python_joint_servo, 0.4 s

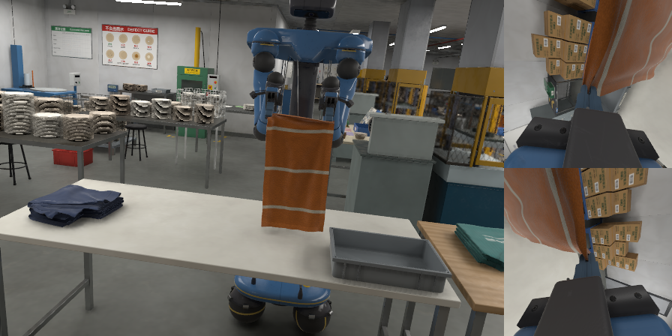R joints -17 17 135 -13 -101 -83, 566 -122 493, 79 0 -62, 62 1 79, 4. L joints -17 17 135 -13 -101 -82, 567 123 493, 79 0 -62, -62 0 -79, 4. Torso joints 839. Base. Camera 2190 28 687, -96 -12 -25, -14 99 8
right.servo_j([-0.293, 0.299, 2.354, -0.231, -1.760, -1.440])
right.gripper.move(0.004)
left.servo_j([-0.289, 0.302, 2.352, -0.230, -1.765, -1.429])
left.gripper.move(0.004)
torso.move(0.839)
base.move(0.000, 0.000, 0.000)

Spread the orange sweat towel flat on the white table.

right.servo_j([-0.292, 0.296, 2.356, -0.232, -1.758, -1.441])
right.gripper.move(0.000)
left.servo_j([-0.290, 0.300, 2.353, -0.235, -1.762, -1.428])
left.gripper.move(0.003)
